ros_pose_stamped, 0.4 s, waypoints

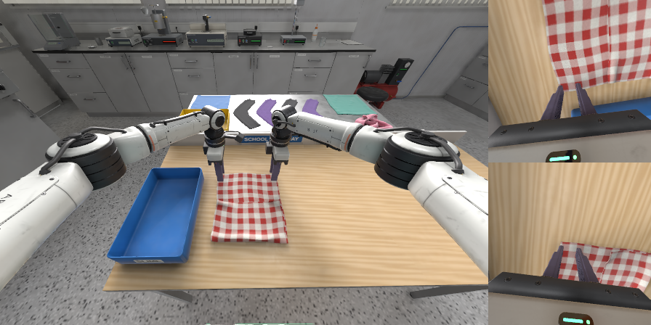R 587 -123 32, -2 0 -100, -100 -1 2, 32. L 583 95 32, -3 0 -100, -100 0 3, 32. Base. Head 0 46. Camera 151 0 549, 70 0 -72, 0 -100 0
right_pose: {position: {x: 0.5866, y: -0.1227, z: 0.0324}, orientation: {x: 0.709, y: -0.705, z: -0.008, w: 0.009}}
right_gripper: {position: 0.0318}
left_pose: {position: {x: 0.5834, y: 0.0954, z: 0.0324}, orientation: {x: 0.708, y: -0.706, z: -0.012, w: 0.012}}
left_gripper: {position: 0.0317}
base: {forward: 0.0000, left: 0.0000, turn_left: 0.000}
head: {pan: -0.001, tilt: 0.798}

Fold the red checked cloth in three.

right_pose: {position: {x: 0.5921, y: -0.1228, z: 0.0138}, orientation: {x: 0.709, y: -0.706, z: 0.001, w: -0.001}}
left_pose: {position: {x: 0.5885, y: 0.0957, z: 0.0139}, orientation: {x: 0.708, y: -0.706, z: 0.000, w: -0.001}}
